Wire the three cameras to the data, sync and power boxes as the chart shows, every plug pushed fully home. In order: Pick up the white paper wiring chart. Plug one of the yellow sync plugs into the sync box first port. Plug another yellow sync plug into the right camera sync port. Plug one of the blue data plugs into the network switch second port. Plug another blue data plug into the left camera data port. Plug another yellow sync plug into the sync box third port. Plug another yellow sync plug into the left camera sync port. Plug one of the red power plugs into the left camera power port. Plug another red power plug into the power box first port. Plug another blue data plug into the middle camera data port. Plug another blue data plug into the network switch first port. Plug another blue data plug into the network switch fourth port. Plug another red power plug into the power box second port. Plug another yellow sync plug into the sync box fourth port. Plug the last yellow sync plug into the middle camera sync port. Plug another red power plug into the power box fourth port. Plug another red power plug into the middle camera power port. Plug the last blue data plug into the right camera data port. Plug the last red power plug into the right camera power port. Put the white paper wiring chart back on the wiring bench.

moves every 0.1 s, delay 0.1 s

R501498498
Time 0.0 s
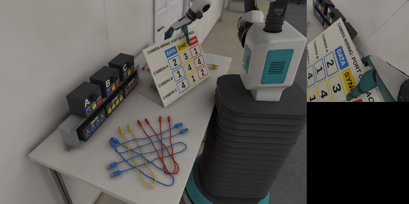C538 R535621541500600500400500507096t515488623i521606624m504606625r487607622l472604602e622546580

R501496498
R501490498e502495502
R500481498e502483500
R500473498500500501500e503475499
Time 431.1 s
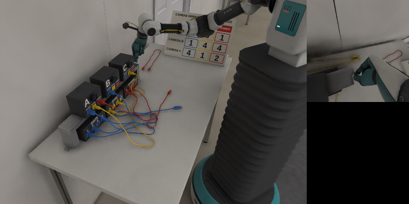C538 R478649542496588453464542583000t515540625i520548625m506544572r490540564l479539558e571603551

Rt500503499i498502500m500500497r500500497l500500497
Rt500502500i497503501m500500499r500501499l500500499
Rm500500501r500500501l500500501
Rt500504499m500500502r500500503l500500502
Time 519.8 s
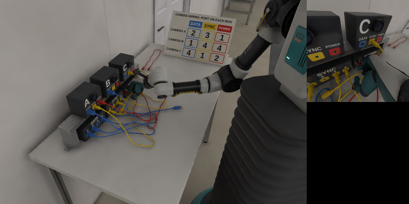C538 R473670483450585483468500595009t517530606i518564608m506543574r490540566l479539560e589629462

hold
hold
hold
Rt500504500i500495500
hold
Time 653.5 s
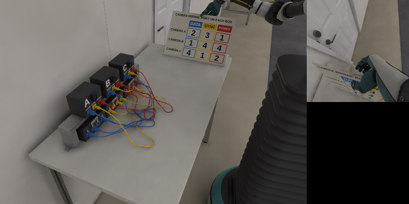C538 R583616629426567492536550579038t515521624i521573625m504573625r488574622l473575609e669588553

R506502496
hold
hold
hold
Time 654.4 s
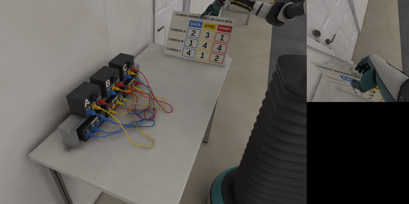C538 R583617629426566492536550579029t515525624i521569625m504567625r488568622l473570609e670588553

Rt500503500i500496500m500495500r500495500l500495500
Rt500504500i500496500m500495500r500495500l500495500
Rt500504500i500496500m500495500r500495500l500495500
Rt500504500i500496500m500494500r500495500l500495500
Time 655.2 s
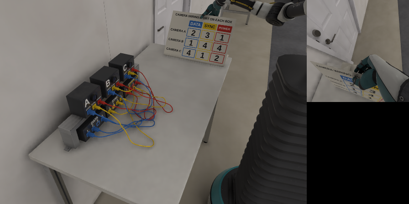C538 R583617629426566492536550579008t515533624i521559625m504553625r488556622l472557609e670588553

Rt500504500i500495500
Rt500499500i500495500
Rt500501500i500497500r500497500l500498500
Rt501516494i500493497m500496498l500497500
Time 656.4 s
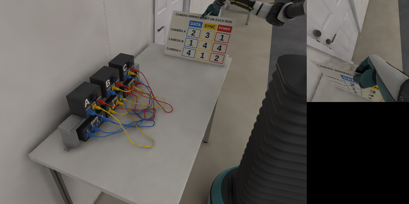C538 R583617629426566492536550579000t515538624i520550623m502550625r487550622l472550609e670588553

hold
hold
R506495498
R506490498
R506483498
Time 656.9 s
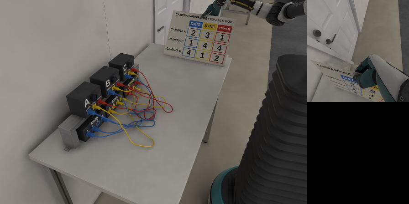C538 R583616629426566492536550579000t515538623i520550624m504550625r487550622l472550609e670588553

R506477498t505536481m501488493
R507471498
R507469498r501495498
R507478498
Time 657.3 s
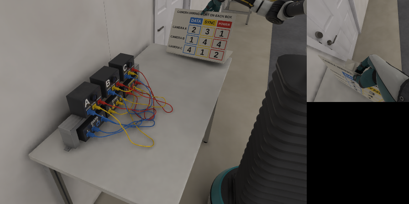C538 R583606629426567493537550579000t517538624i520550624m508550625r488547621l473549608e669584555

Rt503537479r501496498
R507498498499501500500
Rm497488492r501495497
R506498497
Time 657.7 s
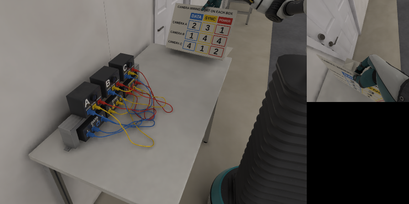C538 R583604630426567492537550578000t516538624i520550624m508550625r488548622l473549608e668584555

hold
R505496494499499502500
R504494489496496504500t505537479m502489494r501497498
R502491481494492505500
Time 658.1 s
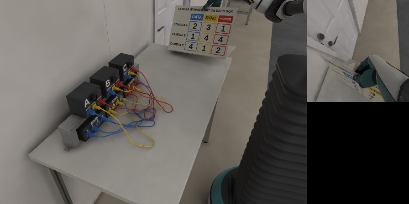C538 R583604628426566490535551578000t515538624i520551624m503549624r488547621l473549608e669583555

R501488471493488505500
R501487464493484503500
R502488461496482500500
R504490461499481497500r500498499
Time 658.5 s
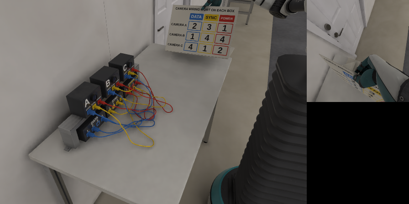C538 R580599615428561468517560578000t516538624i520551624m502549624r488547621l473549608e676578557

R505491461501480496500
R505492463502480495500
R505493464502480496500
R505493463501480496500
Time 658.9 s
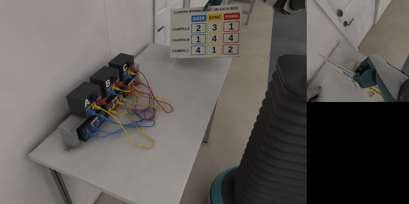C538 R579597600443567452498558582000t515538624i520551624m502549624r488548621l473549608e677575558

R506493462501480497500
R506493462500480498500
R507494464500481499500t504537480m503488493
R506494466500483500500
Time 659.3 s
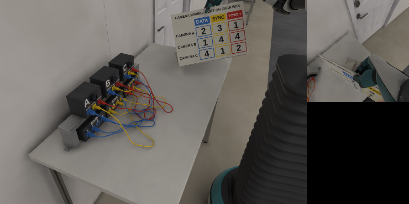C538 R579595585461569439478558579000t515538624i520551624m503549625r488548621l473549608e677575558

R507495469500485500500
R507496478499489500500
R507498488499494501500
R507499496
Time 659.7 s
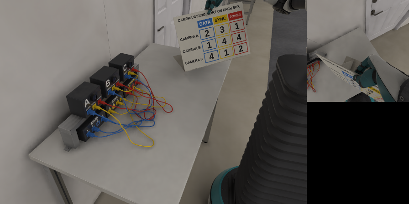C538 R579594576471569433466558574000t516538624i520550624m506550625r488549621l473549608e677575558

R507500499500500500500
R508499500
hold
hold
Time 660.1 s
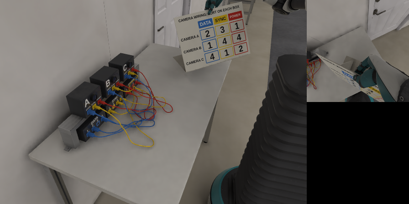C538 R579594576472568433465558573000t516538624i520550624m506550625r488549621l473549608e677575558

hold
hold
R508500499
hold
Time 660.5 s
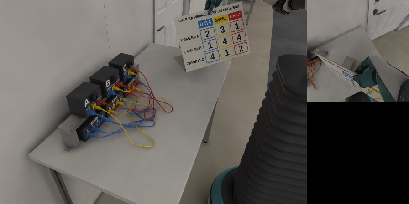C538 R579594576472568433466558573000t516538624i520550624m506550625r488549621l473549608e677575558

hold
Rm499487491
hold
hold
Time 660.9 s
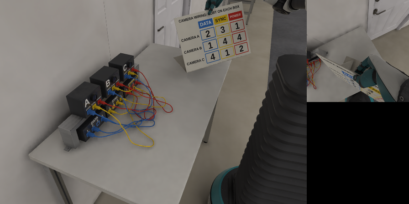C538 R579594576472568433466559573000t516538624i520550624m506550624r488549621l473549608e677575558

B505499500
B513498499
B522498498
B531498497
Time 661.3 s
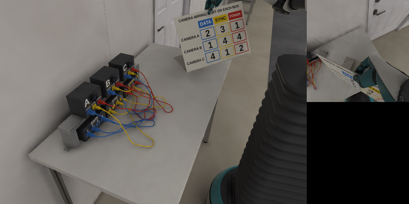C538 R576594578472568433466558574000t516538624i520551624m506550624r488549621l473549608e672576560

B538497497
R504499498 B542496497
B543496497
B543496497
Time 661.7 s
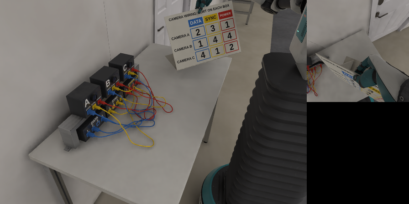C538 R562594583471568433466558574000t516538624i520550624m506550624r488549621l473549608e657576565

B540496497
R510498498 B535497497
B527498497
B519498498
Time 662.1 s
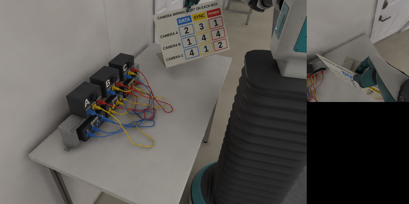C538 R547595590471568433467559574000t516538624i520550624m506550624r488549621l473549608e646574570

B511499499
R512498499
hold
R510499500
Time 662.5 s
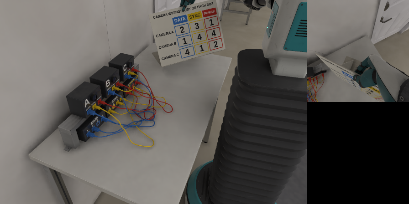C538 R546594591471568433467559574000t516538624i520550624m506550624r488549621l473549608e644573572

hold
hold
Ri499484492m499486492
R506499498
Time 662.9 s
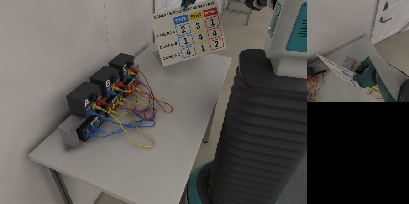C538 R546594591471568433467558574000t516538624i520550624m506550624r488549621l473549608e643575571

hold
R508499498t503537479i497488494
hold
R507499499
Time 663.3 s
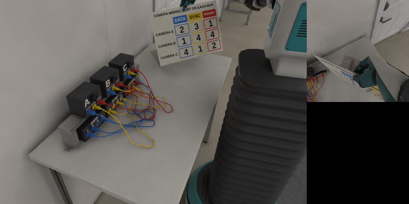C538 R546594591471568433467558574000t516538624i523550624m505550625r487550622l473549608e643575571

R507498493501497500500
R506497485502493500500i497486493
R506497476504488501500
R505497470505485502500
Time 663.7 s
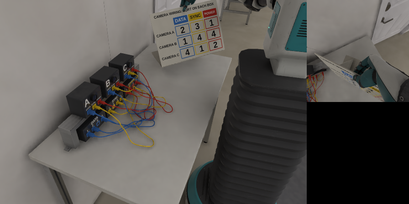C538 R546594586477570432461557572000t516539624i521551624m505550625r488549622l473549608e643575571

R505497466505483503500i498485492
R504496463503482504500
R503496462499482505500
R503496461495483505500i495490495m500486491
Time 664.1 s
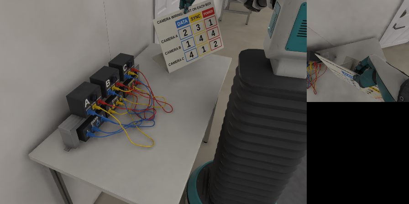C538 R545593572490572431442552562000t516538624i525549623m505550625r487550622l473549608e643576571

R502499461492484505500
R502503461490485505500
R503515467490487504500t504536480i498484492
R503528474492489503500i499481491
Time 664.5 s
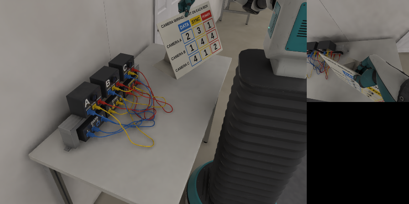C538 R545595557502563422427554542000t516539623i521552624m504550624r488547621l473549608e641581569

R503536484495493501500i498482491m501487492r500499500
R504536492497497501500i497485493
R505530498499500500500
R505523500i498485493r501496498
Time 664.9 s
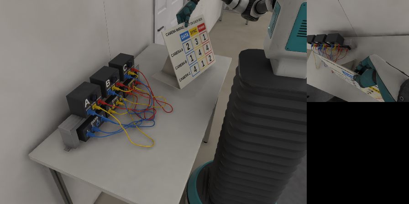C538 R544607552506558419424555534000t516539624i521551624m504550624r487549622l473549608e642589566

R505514500i499483492
R504506500i500481490
R504500500i502480490m501486492r500498499
Ri499482491
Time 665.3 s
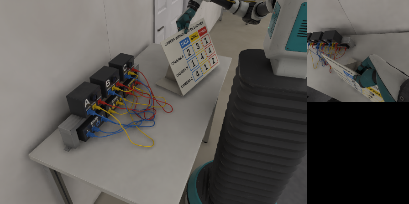C538 R545613552506558419424555534000t516539624i521551624m504550624r488548621l473549608e642591565

Ri498484492
hold
hold
Ri497486493
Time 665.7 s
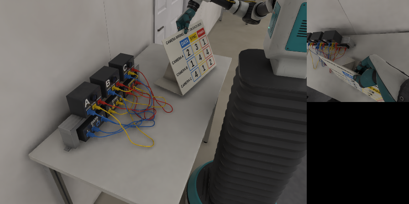C538 R545612552506559419424555534000t517539624i523551624m504550624r487549621l473549608e642591565

hold
R503498500
Rt503537479i493490495
R503498500
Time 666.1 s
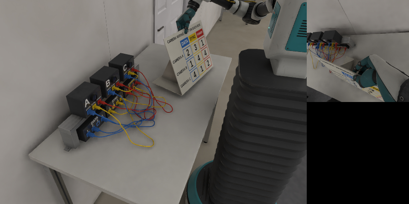C538 R544612552506559419424555534000t516538624i525551624m504550624r487550622l473549608e641591565

Ri495487493r501495498
Ri498482491
hold
R504500500i495485493r501498499
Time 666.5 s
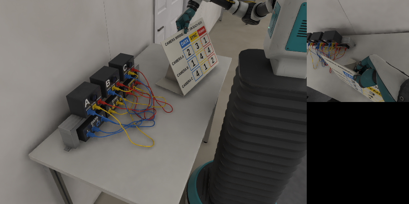C538 R544612552506559419424555534000t516539624i524551624m504550624r487548621l473549608e641591565

R504503500i496484492r501496499
R504506500
R504506500i499481491m501486491
R504505500i497483491
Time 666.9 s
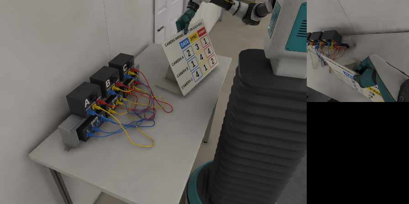C538 R544615552506559419424555534000t516539624i523551624m504550624r487548622l473549608e641593564

R504503500
R504502500
hold
hold
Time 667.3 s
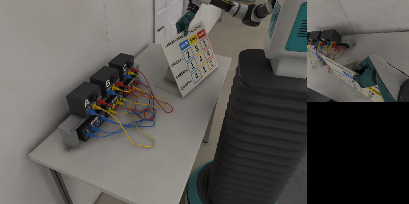C538 R544616552506559419424555534000t516539624i521552624m504550624r487548622l473549608e641593563

hold
R504500500
R504501500
R504501500
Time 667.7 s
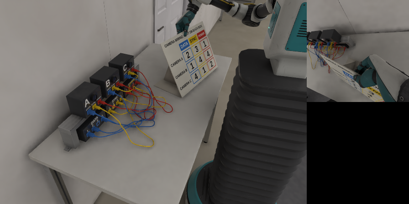C538 R544617552506559419424555534000t516539624i521552624m504550624r487548622l473549608e642594563

hold
hold
R501499496
R498499492
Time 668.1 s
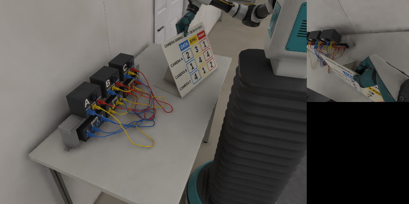C538 R544617552506559419424555534000t516539624i521551624m505550624r487548622l473549608e641594563

R493499486
R489499482
R487499478
R487499477
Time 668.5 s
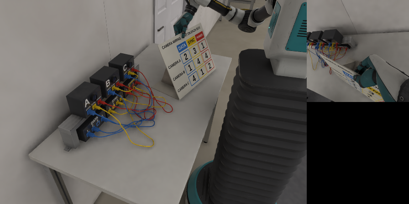C538 R538617545506559419424555534000t516539624i521551624m505550624r487548622l473549608e634602558

R488500478
R488500480
R491499484
R493499487
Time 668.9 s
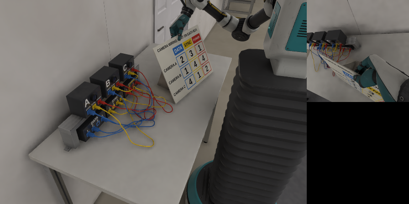C538 R533617538506559419424555534000t516539624i521551624m505550624r487548622l473549608e625610550

R496499492
hold
R502499499
Rt504536480r501496498
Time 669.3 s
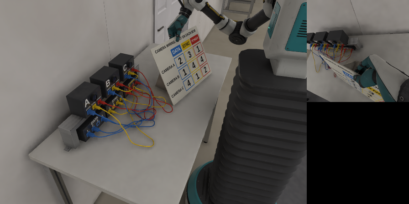C538 R532617536506559419424555534000t516539624i521551624m505550624r487548622l473549608e623611547

hold
R503500500t501519492i499491496m500493496r501498499
Rt499500500i500499500m500499500r500500501
Rt500498500i500502500m500502500r500502500l500502500
Rt500497500i500504500m500504500r500505500l499504500
Rt500491499i500512500m500509499r500516499l499514501
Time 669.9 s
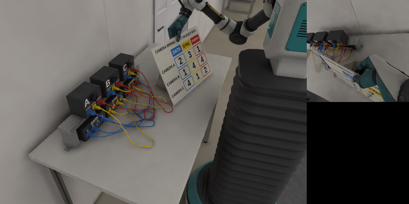C538 R532617536506559419424555534003t516535624i521554624m504552624r487550622l473550608e623611548

Rt499481500i500520501m500520501r499523500l499524501
Rt499486500i500516501r500518500
Rm500513501r500511500
Rt500499500l501505500
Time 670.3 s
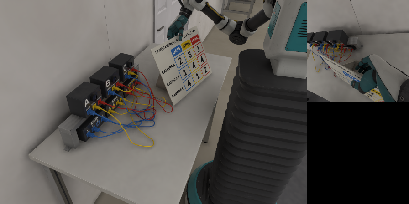C538 R532617536506559419424555534038t515520624i521572625m504572625r487573622l472574609e623611547

hold
hold
hold
R500495501t500499500i500502500m500502500r500502500l500502500
R496487504
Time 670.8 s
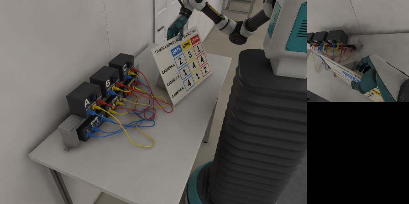C538 R532616536506559419424555534039t515520624i521573625m504574625r487574622l473576610e622611548

R491477507i500502500
R487468510
R485463511
R484460512
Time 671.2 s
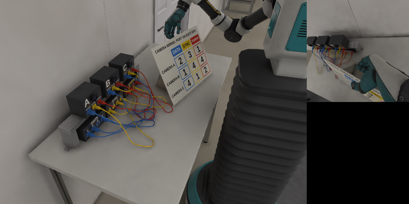C538 R527606540506558419424555534041t515519624i521575625m504575625r487575622l473578609e613606549

R488468510
R496483505
R501495500
hold
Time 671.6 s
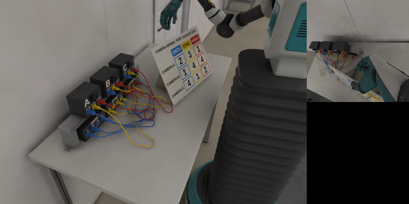C538 R523597543506559419424555534041t515519624i521575625m504575625r487575622l473578609e605602549

hold
Rt500493500i500506500m500506500r500506500l500506500
Rt500486500i500513500m500513500r500513500l500511500
hold
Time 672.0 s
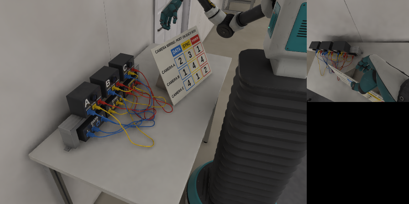C538 R523597543506559419424555534053t515513624i521581625m504581625r487581622l472584610e605602549

hold
Rl500502499
hold
hold
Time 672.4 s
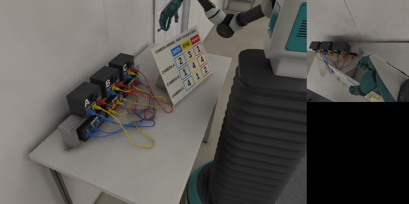C538 R523597543506559419424555534068t515505624i521588625m504588625r487588622l473587610e605602549

hold
B500502500
B499509500
B498519500
R502498495501500501500 B497529500
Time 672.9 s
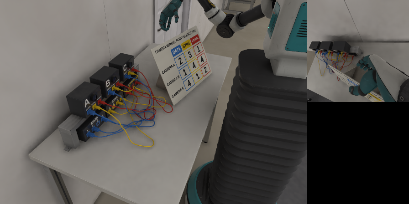C538 R523598542506558419424556534068t515505624i521588625m504588625r487588622l473587610e605602545

B496539500
B495547500
B494554501
B493559501
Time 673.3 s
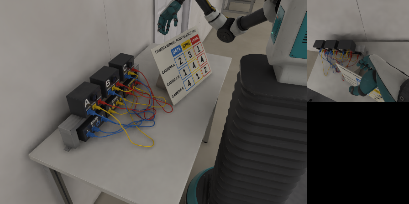C538 R519597520506559420424555534068t515505624i521588625m504588625r487588622l473587610e601602526

B493563500
B493565500
B493566500
B493566501
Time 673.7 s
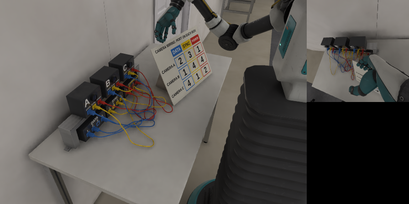C538 R515597497506559420424555534068t515505624i521588625m504588625r487588622l473587610e597602500

B494562500
B494557500
R503500503 B494553500
B495545501
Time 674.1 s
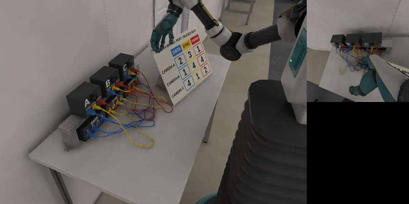C538 R510597469506559420424555534068t515505624i521588625m504588625r487588622l473587610e593602476

B496537501
B497528500
B498518500
hold
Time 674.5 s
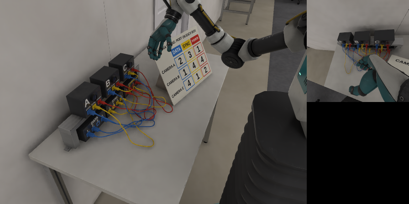C538 R509597457506559420424555534068t515505624i521588625m504588625r487588622l473587610e591602464

hold
hold
hold
hold
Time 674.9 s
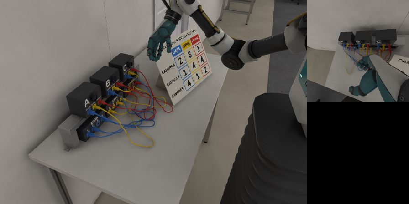C538 R509598458506559419424555534068t515505624i521588625m504588625r487588622l473587610e591602464

hold
hold
hold
hold
